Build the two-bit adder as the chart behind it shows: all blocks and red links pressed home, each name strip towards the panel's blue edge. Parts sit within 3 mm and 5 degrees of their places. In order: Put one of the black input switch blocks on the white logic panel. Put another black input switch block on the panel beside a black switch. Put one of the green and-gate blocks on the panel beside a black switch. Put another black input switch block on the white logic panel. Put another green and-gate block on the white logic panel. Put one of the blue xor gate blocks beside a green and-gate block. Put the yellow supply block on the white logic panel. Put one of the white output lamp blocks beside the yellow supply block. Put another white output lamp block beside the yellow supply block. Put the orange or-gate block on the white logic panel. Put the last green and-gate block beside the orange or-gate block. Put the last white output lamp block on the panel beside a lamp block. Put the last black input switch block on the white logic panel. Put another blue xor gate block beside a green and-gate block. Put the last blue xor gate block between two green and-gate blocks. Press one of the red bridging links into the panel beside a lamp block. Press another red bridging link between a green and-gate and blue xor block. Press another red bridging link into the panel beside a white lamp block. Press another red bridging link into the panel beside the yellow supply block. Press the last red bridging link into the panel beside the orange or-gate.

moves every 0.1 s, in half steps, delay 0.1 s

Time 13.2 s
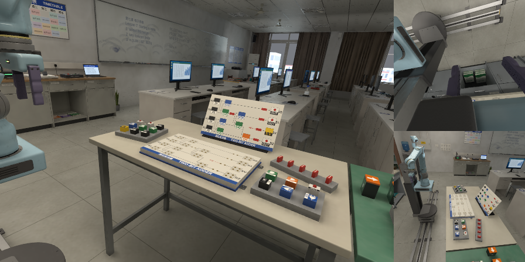C518 R403527372499600500583500444072e347451426

hold
B500497500
B500490500
B500481500
B500471500
B500462500
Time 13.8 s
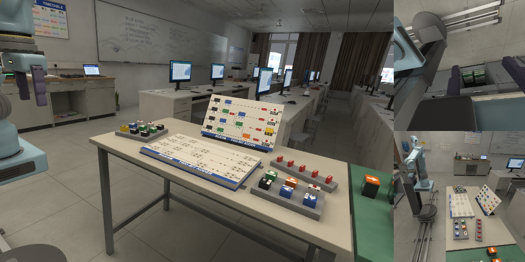C518 R409527368500600500583500444072e353451422

B500454500
B500448500
B500442500
B500439500
B501435500
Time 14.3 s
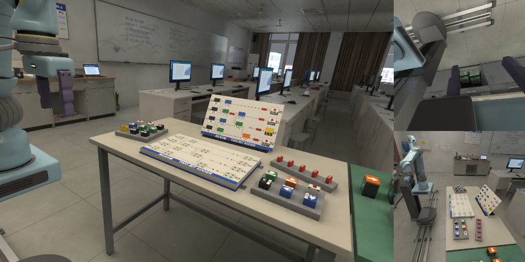C518 R433527352499600500583500444072e377451405

B501434500
B500435500
B500436500
B500439500
B500443500
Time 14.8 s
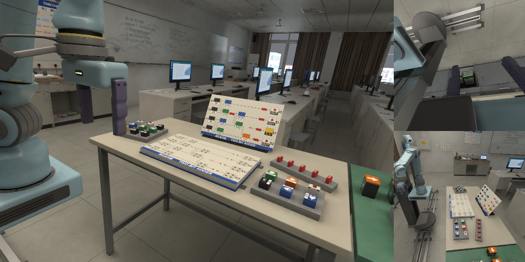C518 R463527332499600500583501444072e406451385

B500449500
B500457500
B500465500
B500473500
B500483500
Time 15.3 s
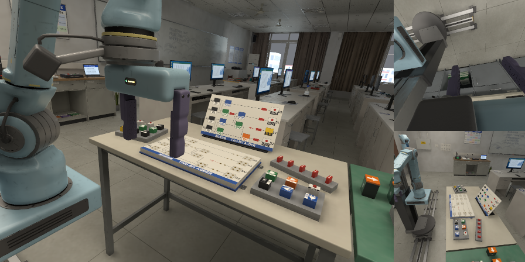C518 R481527319499600500583501444072e425451373

B500493500
hold
hold
R505506523500500500474
R511512548
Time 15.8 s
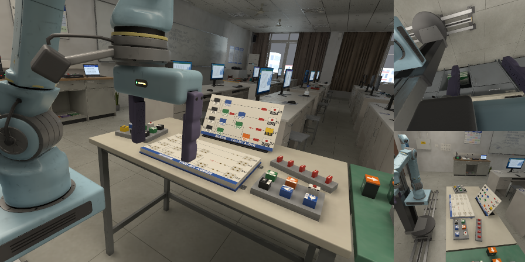C518 R483528320499600500583500444072e426451372

R509518575
R506522590500498500500
R500524601
R497526604500498500500
R493528603
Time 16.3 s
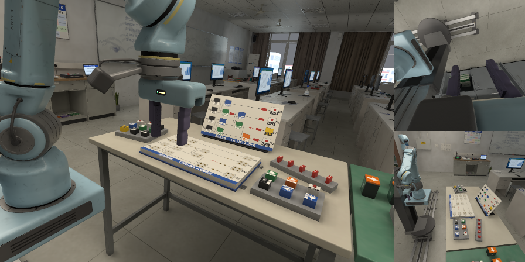C518 R484534344499600500584500445046e417449376

R492526601502498501500
R487526601
R485526602500498500500
R483526602500496500500
R481526601
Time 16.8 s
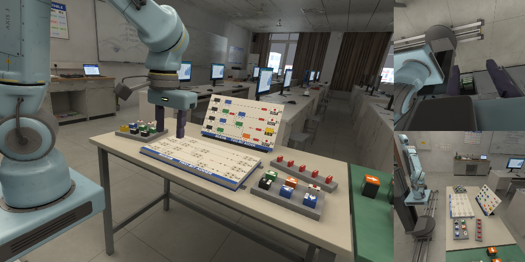C518 R481541372499600500585500447046e411448378

R479526601
R479526601501498498500
R477528600
R475526599502498501500
R473526599
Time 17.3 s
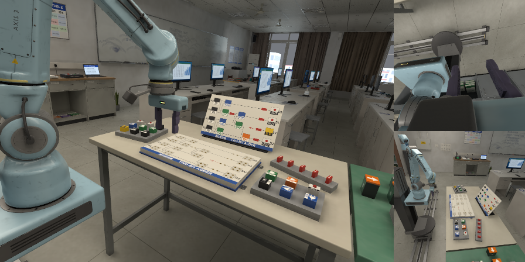C518 R475548400500600500586500449046e412448383

R473526599500498500500
R472526598500496500500
R470528597
R470526597502498501500
R470526597
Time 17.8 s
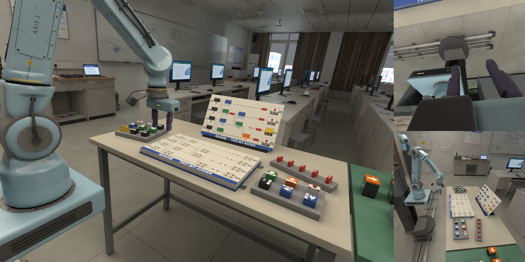C518 R467556427500600500587500451046e416450394

R468526597500498500500
R466526596
R465526598502498501500
R466526596502496501500
R466528596
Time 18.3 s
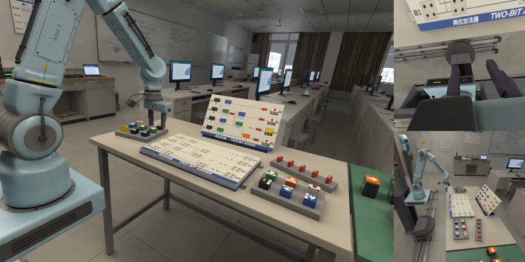C518 R458563453499600500588500452046e419455410

R464528595501498498500
R465526594
R462526595500498500500
R464528595e488536568
R462528595502498501500e485538569
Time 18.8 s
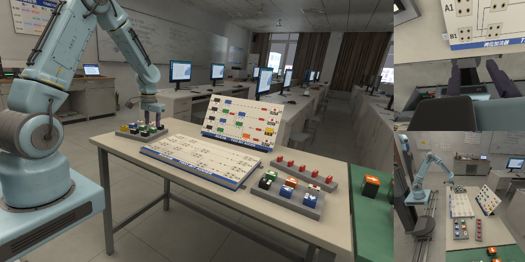C518 R449571480500600499589500454046e418463429

R462528595502496501500
R465528594
R463530593500498500500
R463530593
R464530589
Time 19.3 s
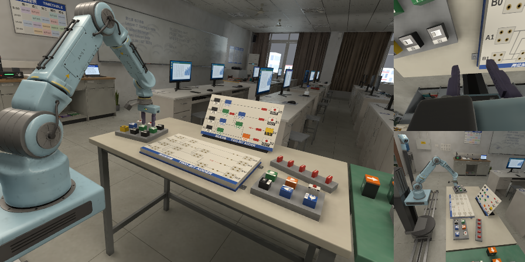C518 R438579506500600500590500456046e415476447

R467532580502498501500
R476528559
R485524539
R494514517
R498504506
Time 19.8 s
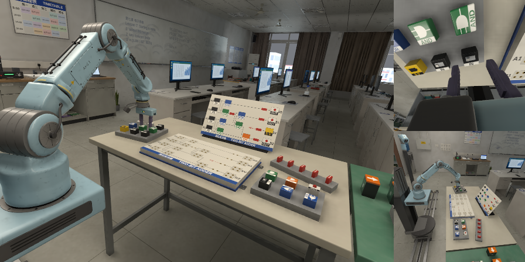C518 R433586520500600500590500457046e413487457

hold
hold
R501506490498498499500
R501512484498496499500
R500522487
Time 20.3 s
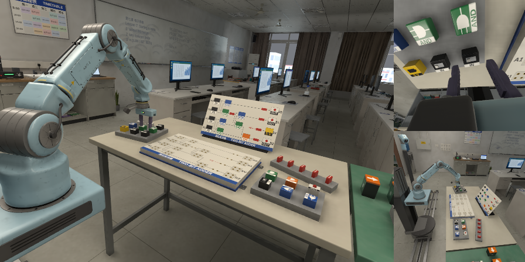C518 R433587518500600499591500458046e413487456

R500532494500498500500
R501536498
R503532499500498500460
R504520499500500500460
R505508497500500500460
